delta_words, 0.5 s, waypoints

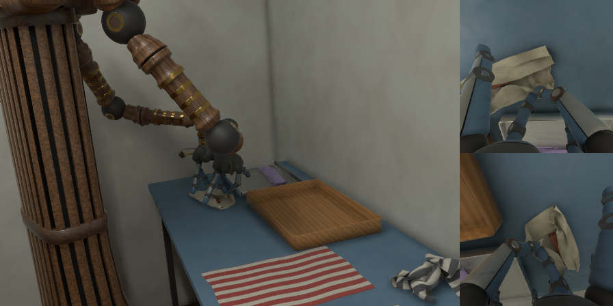R -63 671 1871, -9 98 16, -78 -16 60, 0, tips 0 -4 175, 146 0 157, -1 14 178, -146 0 158. L -146 668 1994, 0 100 0, -85 0 53, 0, tips 0 9 180, 123 0 175, 0 -10 181, -116 0 177. Base. Camera 725, -2 26 97, 100 8 0

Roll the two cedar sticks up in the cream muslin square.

R left 1 up 16 near 4 tipaway 0t500507495i500500500m501491496r500500500 L left 3 up 13 away 1 cw 2 open 1t500487493i506500496m500519489r500500500 B500500500
